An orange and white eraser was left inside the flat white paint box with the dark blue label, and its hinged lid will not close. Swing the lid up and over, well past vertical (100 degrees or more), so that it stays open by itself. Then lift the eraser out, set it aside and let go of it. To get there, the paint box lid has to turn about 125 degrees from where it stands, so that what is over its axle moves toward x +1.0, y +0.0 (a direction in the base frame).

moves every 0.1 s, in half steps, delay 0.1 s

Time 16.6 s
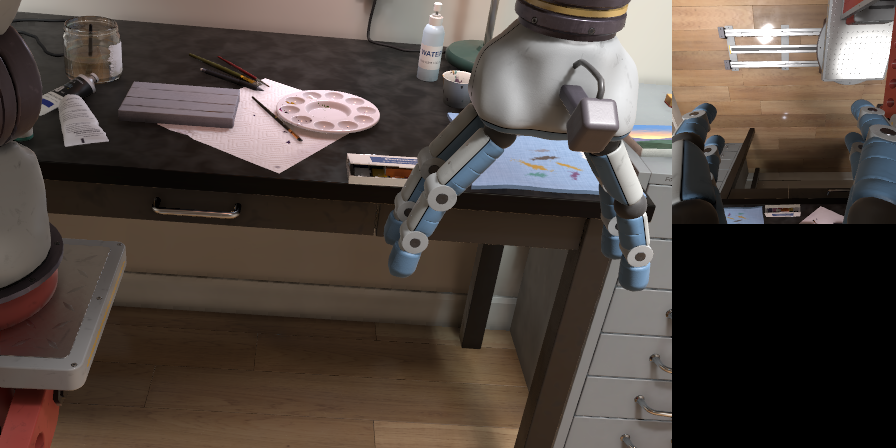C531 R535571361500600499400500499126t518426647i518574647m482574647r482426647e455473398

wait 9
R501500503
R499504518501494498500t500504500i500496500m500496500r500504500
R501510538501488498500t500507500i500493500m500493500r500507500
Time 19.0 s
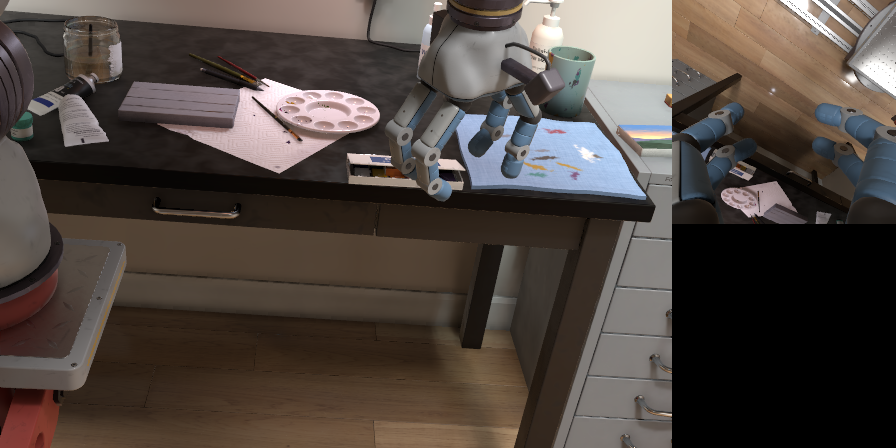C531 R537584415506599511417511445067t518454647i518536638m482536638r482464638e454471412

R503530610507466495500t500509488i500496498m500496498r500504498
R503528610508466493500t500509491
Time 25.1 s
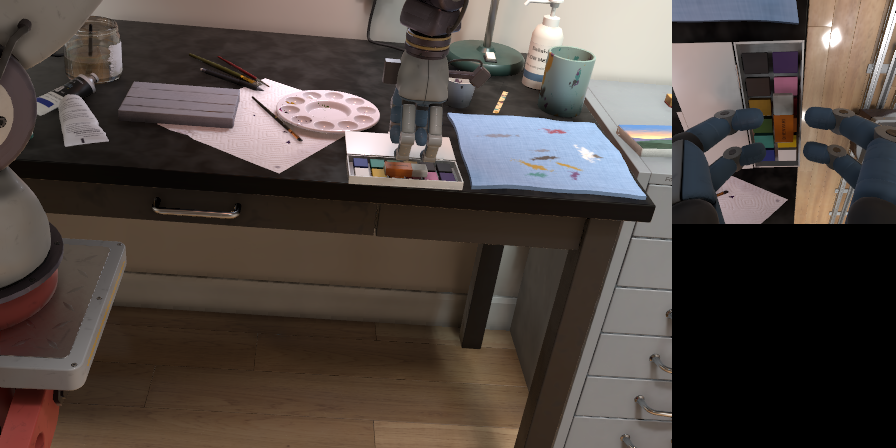C531 R540628512500600500503500400034t518476630i518525630m482525630r482475630e485505466

R498528499t500502499i500494498m500494498r500506498
R498524499t500499500i500500501m500500501r500500501
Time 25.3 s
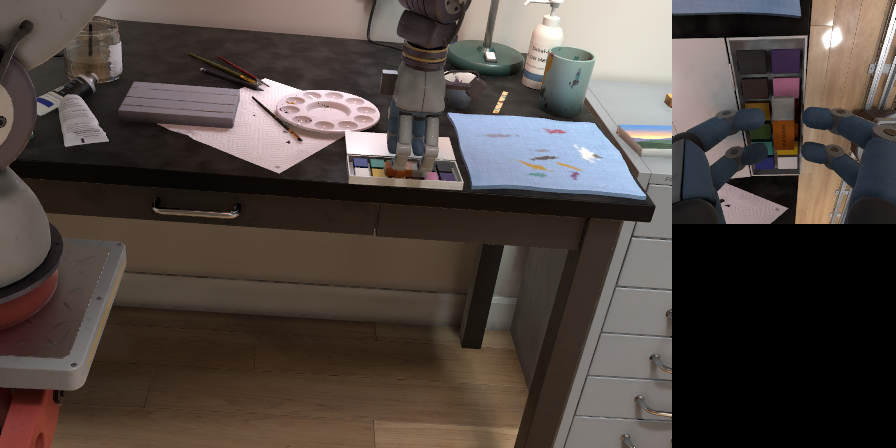C531 R540632512500600500503500400032t518476630i518524630m482524630r482476630e486506467

R500522500t500499500
R500514500t500499501
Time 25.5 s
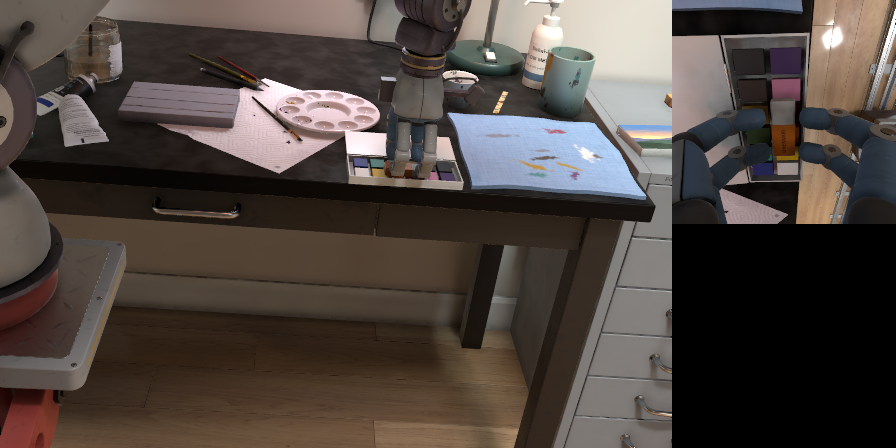C531 R539634512500600500503500400028t518477630i518521629m482521629r482479629e486508468

hold
hold
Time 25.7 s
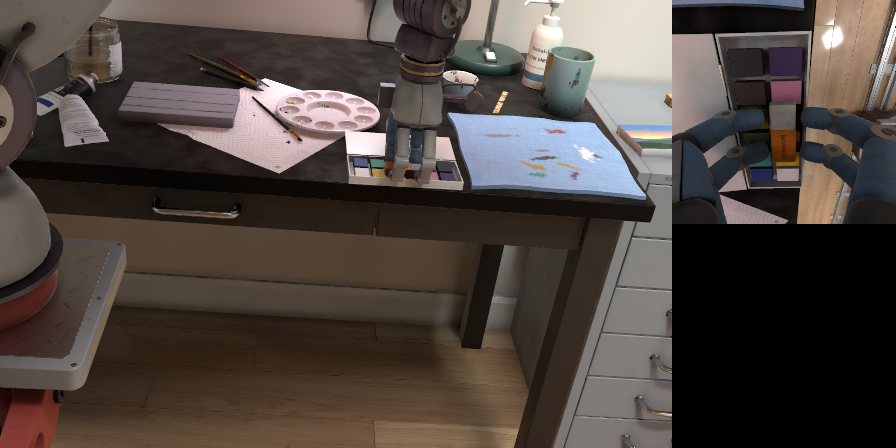C531 R539636512500600500503500400031t518476630i518523630m482523630r482477631e487508468

Rt500503500i500499501m500499501r500502500
Rt500506500i500496501m500495501r500505500
Rt500506500r500505500
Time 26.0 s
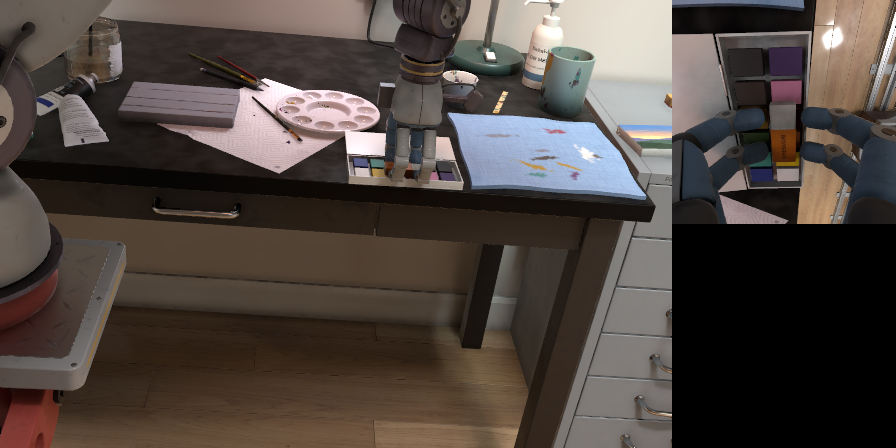C531 R539636512500600500503500400030t518477631i518523630m482523630r482477631e487508468

Ri500495500m500495500r500505500
Rt500502500i500495500m500495500r500505500
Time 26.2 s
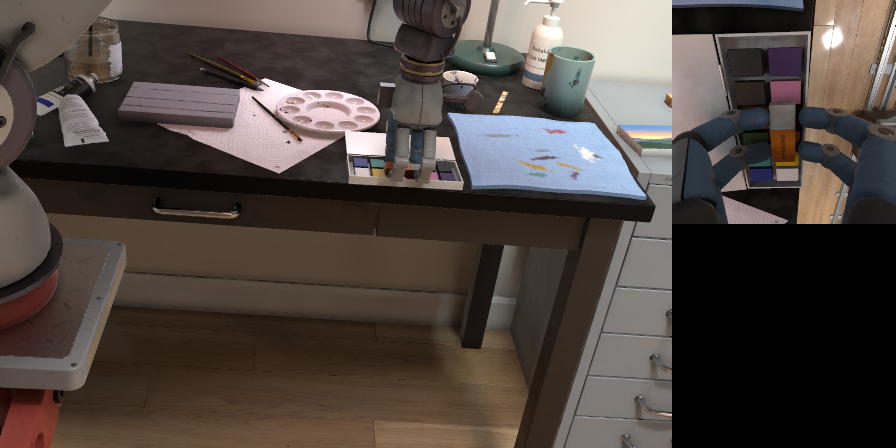C531 R539635512500600500503500400025t518480631i518521630m482521631r482479631e487508468

Rt500502500i500495500m500495500r500505500
R500502500t500499499i500498499m500498499r500502498
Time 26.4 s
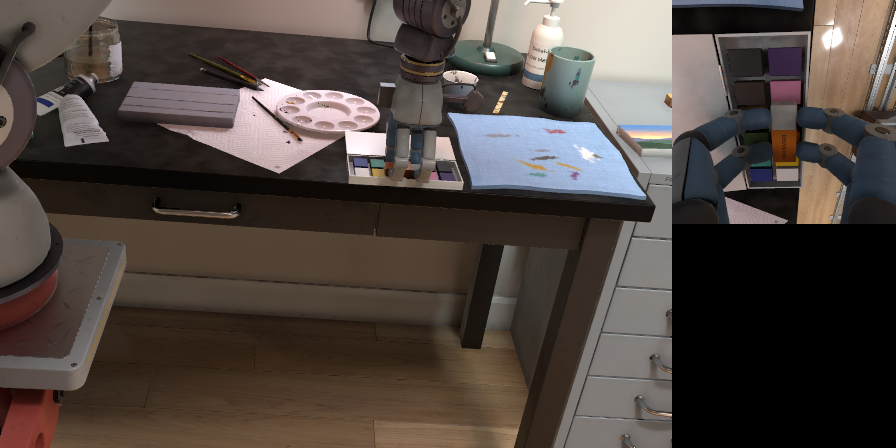C531 R539636512500600500503500400020t518482631i518518630m482518631r482482631e487508468

Rt500502497i500495497m500494496r500506496
Rt500505496i500492495m500491494r500510494
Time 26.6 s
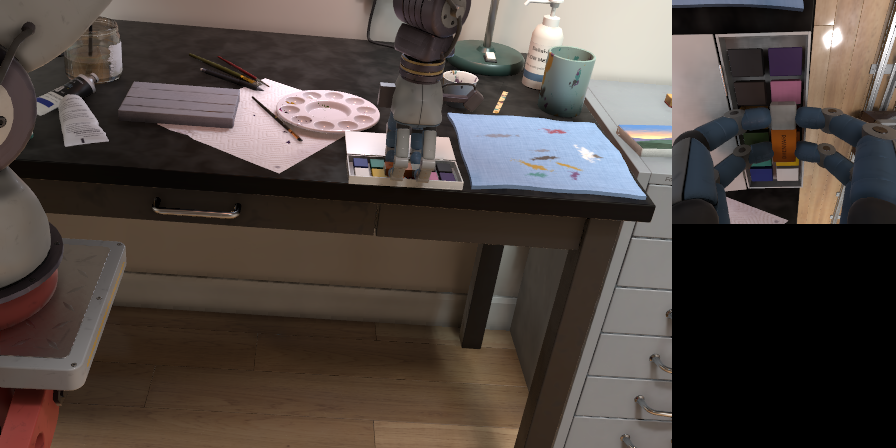C531 R539635512500600500503500400019t518482631i518517631m482517631r482482631e487508468

Ri500492496m500491495
R500498500m500491496
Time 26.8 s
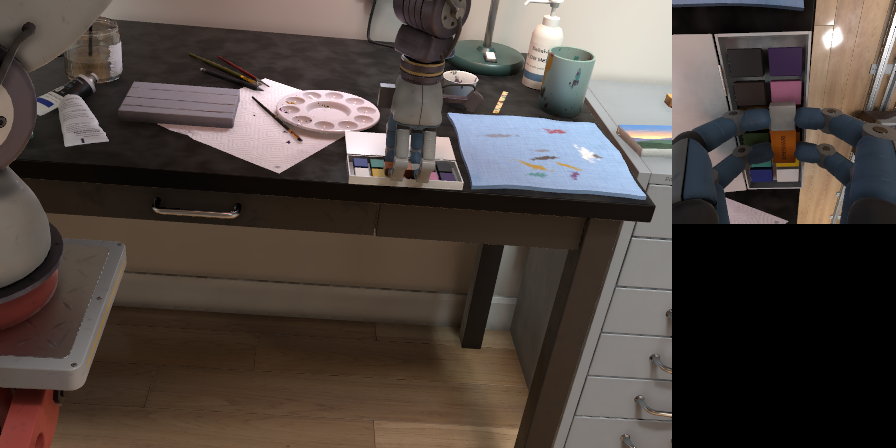C531 R539636512500600500503500400018t518482629i518516629m482516629r482483630e487508468

R500490500t500504498
R500478500
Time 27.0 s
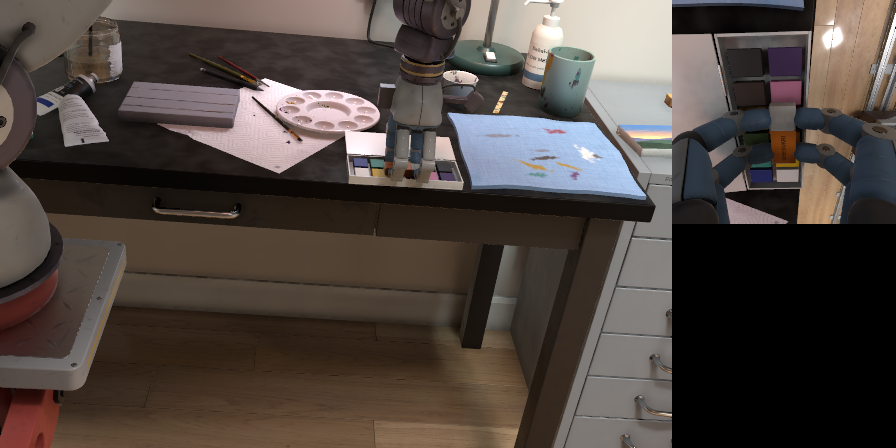C531 R539636512500600500503500400018t518483629i518516629m482516629r482483630e487508468

R500462500
R500454500
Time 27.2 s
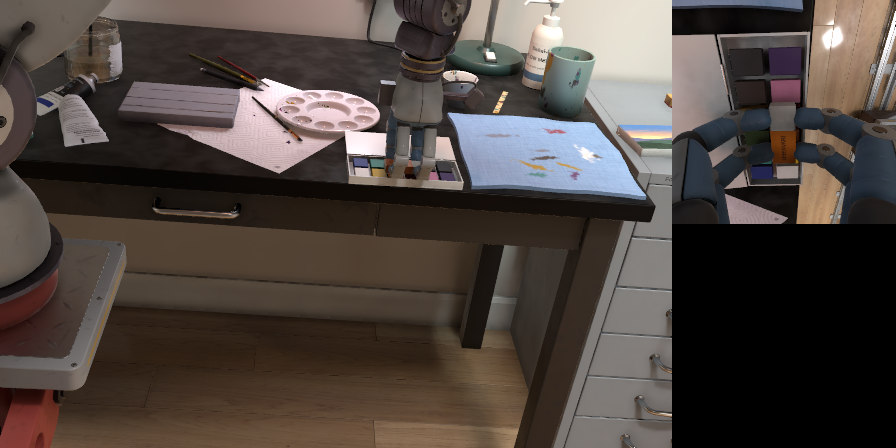C531 R539634512500600500503500400018t518483629i518516629m482516629r482483630e486507467

R500456500
R500464500
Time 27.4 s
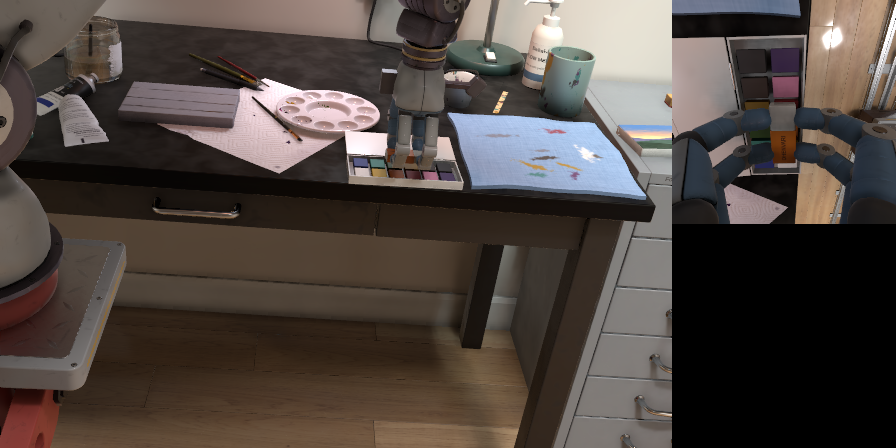C531 R539629512500600500503500400018t518483629i518516629m482516629r482483630e485505466

R500480500
R500492500
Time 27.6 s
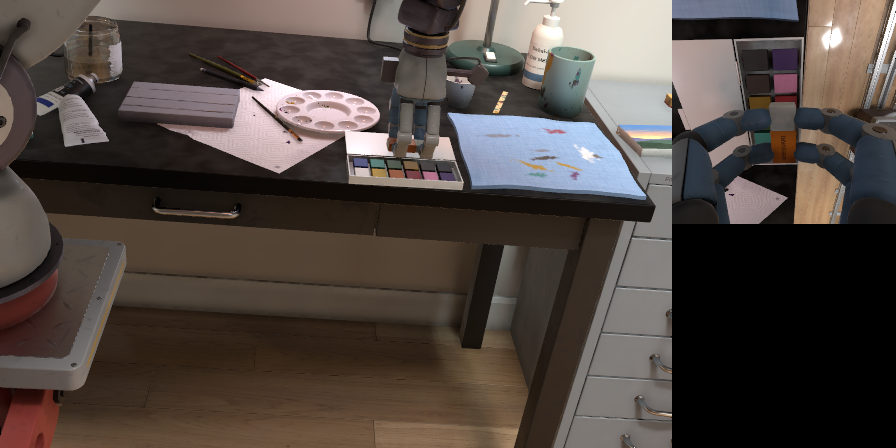C531 R539626512500600500503500400018t518483629i518516629m482516629r482483630e483503465

hold
hold
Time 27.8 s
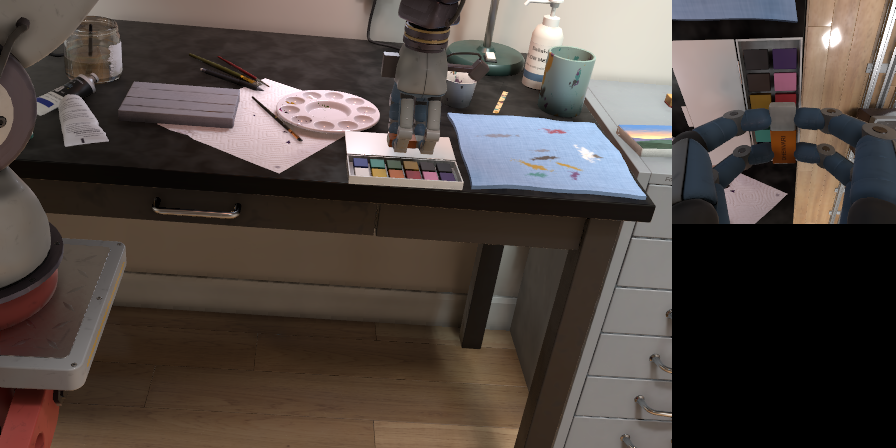C531 R539625512500600500503500400018t518483629i518516629m482516629r482483630e483503465

R483500502
R459498504
R427498507
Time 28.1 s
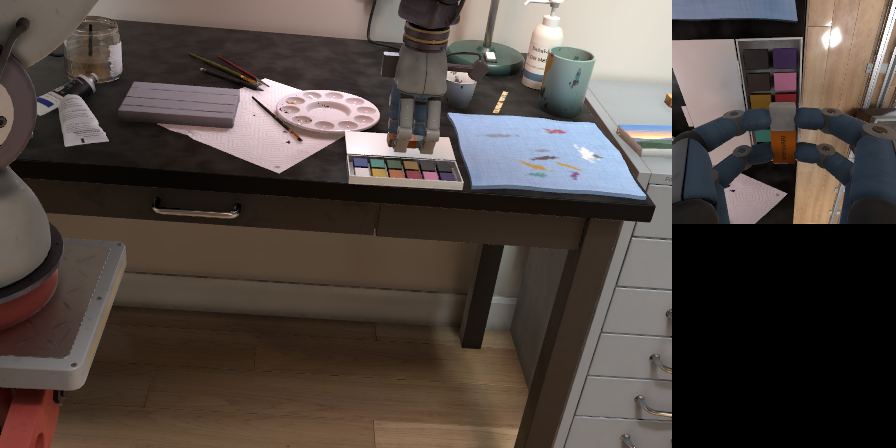C531 R539625512500600500503500400018t518483629i518516629m482516629r482483630e483502465

R404498507
R388498510
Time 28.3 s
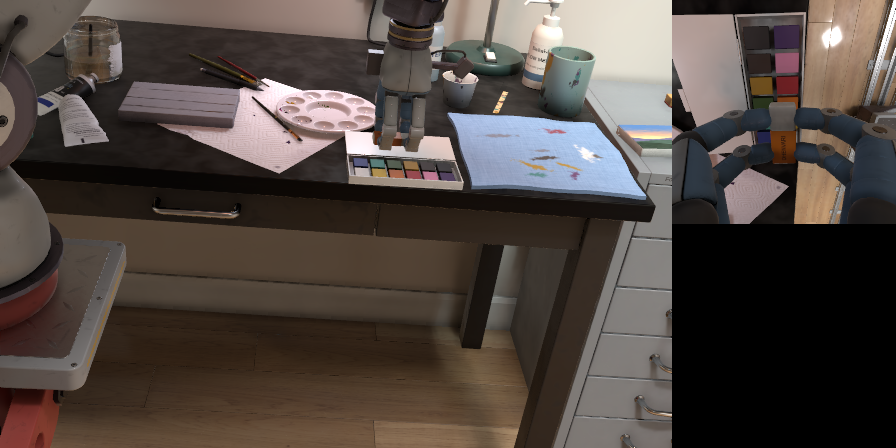C531 R532624513500600500503500400018t518483629i518516629m482516629r482483630e479500465

R384498509
R381498510
